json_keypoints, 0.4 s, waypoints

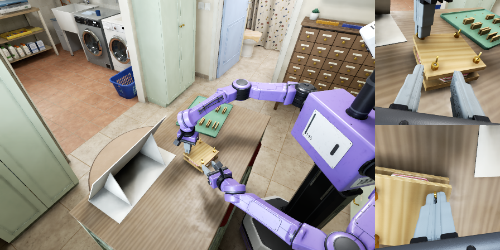R 636 -223 75, -1 0 -100, 83 -56 -1, 2. L 564 -92 89, 20 -91 -37, -98 -22 0, 40. Base. Camera 771 449 868, -14 -73 -67, -98 20 -1
{"right": {"points": [637.3, -223.8, 195.2, 626.9, -217.1, 75.3, 645.5, -229.6, 75.1]}, "left": {"points": [540.3, 16.6, 134.0, 535.1, -98.6, 89.2, 593.6, -85.7, 89.4]}, "base": [0.0, 0.0, 0.000]}

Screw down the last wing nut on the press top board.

{"right": {"points": [637.0, -223.9, 194.8, 634.2, -213.2, 74.9, 639.0, -232.6, 74.7]}, "left": {"points": [538.6, 17.5, 133.1, 534.5, -97.7, 88.4, 592.9, -84.2, 88.5]}, "base": [0.1, 0.0, 0.001]}
